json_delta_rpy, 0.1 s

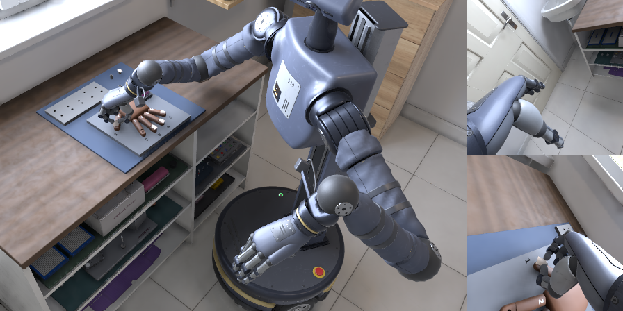R 569 -216 45, 4 -2 -100, 96 -27 5, 3, tips 18 33 107, 18 58 109, 7 45 64, -10 42 58, -21 41 53. L 350 458 232, 0 0 -100, -100 0 0, 96, tips 15 12 123, 21 -106 124, 4 -106 125, -13 -107 122, -28 -104 102. Base. Camera 622 866 1032, -27 -63 -73, -95 31 8

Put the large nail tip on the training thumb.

{"right": {"position": {"x": 0.0, "y": -0.3, "z": -1.8}, "grip": 0.00, "ring": {"ring_x": 0.2, "ring_y": 1.1, "ring_z": -1.1}}}
